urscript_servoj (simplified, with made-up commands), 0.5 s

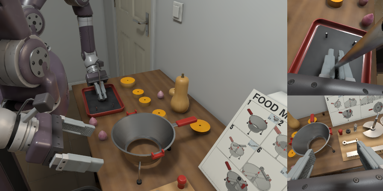R joints 124 7 46 139 66 51 -10, 166 -314 234, 84 -2 -55, -5 -100 -5, 94. L joints 36 41 59 82 60 45 -3, 297 194 35, 5 -72 -69, -100 -7 0, 10. Torso joints 761. Base. Camera 137 -673 574, 33 78 -52, 92 -39 0
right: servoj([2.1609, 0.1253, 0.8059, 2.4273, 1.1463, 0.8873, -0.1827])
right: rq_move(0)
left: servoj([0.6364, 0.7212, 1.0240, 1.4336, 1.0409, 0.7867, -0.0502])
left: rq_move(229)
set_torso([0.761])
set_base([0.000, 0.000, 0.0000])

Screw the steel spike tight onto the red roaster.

right: servoj([2.1605, 0.1270, 0.8056, 2.4256, 1.1460, 0.8877, -0.1819])
left: servoj([0.6398, 0.7316, 1.0170, 1.4251, 1.0281, 0.7924, -0.0473])
left: rq_move(97)
set_base([0.000, 0.000, -0.0003])
